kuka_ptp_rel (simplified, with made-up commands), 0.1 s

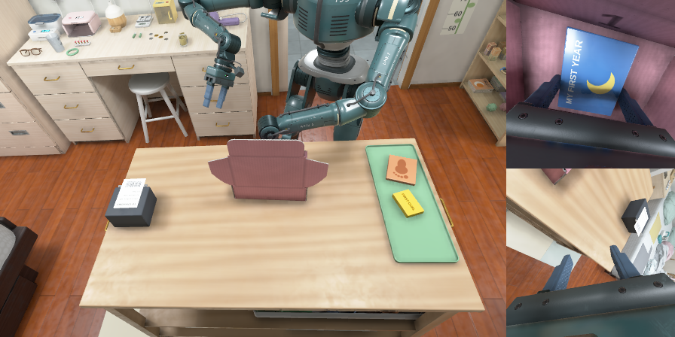R joints 81 63 -91 130 42 -74 -13, 473 -235 178, 64 -3 -77, 77 -4 64, 65. L joints 66 8 -79 60 61 -84 79, 545 36 18, 7 4 -100, 45 -89 0, 95. Torso joints 432. Base. Camera 1095 396 867, -50 -39 -77, -53 84 -9

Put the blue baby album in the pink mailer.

R: PTP_REL {A1 -0.01, A2 0.06, A3 0.00, A4 0.00, A5 0.00, A6 0.06, A7 -0.02}
L: GRIP(106.7)
